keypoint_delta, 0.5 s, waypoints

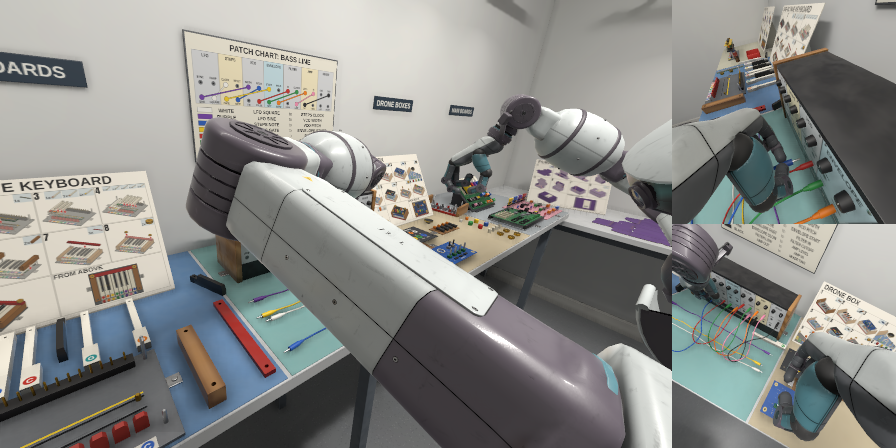R 389 213 845, 2 96 -27, -68 21 71, 8, tips 24 38 133, 26 78 135, 9 54 92. L -43 359 764, -11 93 34, 75 -15 64, 0, tips 24 -46 133, 27 -68 136, 9 -56 78. Base. Camera 450, 3 36 93, 100 -7 0

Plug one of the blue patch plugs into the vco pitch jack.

R500500500503499497497501503t500500500i500500500m500500500 L491495515502502495503502495t501495498i501505497m500500501
